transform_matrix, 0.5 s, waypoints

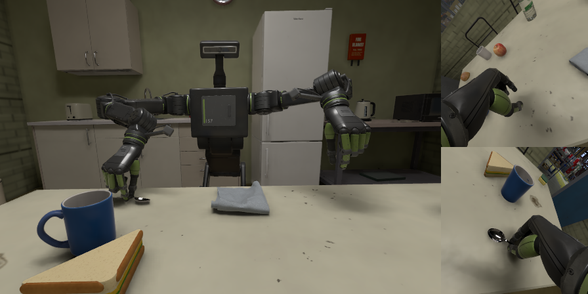R 573 -208 767, 0 0 -100, 97 -23 0, 0, tips 15 36 125, 17 53 126, 6 43 75, -10 40 66, -22 39 60. L 558 339 861, 0 0 -100, -100 -8 0, 15, tips 15 -26 124, 15 -68 126, 7 -44 75, -10 -41 66, -22 -39 59. Camera 1056 93 989, -98 -9 -18, -9 100 -2
right matrix: 0.226 0.974 -0.005 0.573 0.974 -0.226 -0.005 -0.208 -0.006 -0.003 -1.000 0.767; gripper: 0.000; thumb: 0.015 0.036 0.125; index: 0.017 0.053 0.126; middle: 0.006 0.043 0.075; ring: -0.010 0.040 0.066; little: -0.022 0.039 0.060
left matrix: 0.079 -0.997 0.000 0.558 -0.997 -0.079 -0.004 0.339 0.004 0.001 -1.000 0.861; gripper: 0.015; thumb: 0.015 -0.026 0.124; index: 0.015 -0.068 0.126; middle: 0.007 -0.044 0.075; ring: -0.010 -0.041 0.066; little: -0.022 -0.039 0.059

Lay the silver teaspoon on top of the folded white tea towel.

right matrix: 0.226 0.974 -0.005 0.573 0.974 -0.226 -0.005 -0.208 -0.006 -0.003 -1.000 0.778; thumb: 0.017 0.049 0.120; index: 0.019 0.040 0.121; middle: 0.006 0.044 0.069; ring: -0.010 0.040 0.061; little: -0.020 0.039 0.055
left matrix: 0.079 -0.997 0.000 0.558 -0.997 -0.079 -0.004 0.339 0.004 0.001 -1.000 0.862; index: 0.015 -0.068 0.125; middle: 0.007 -0.044 0.074
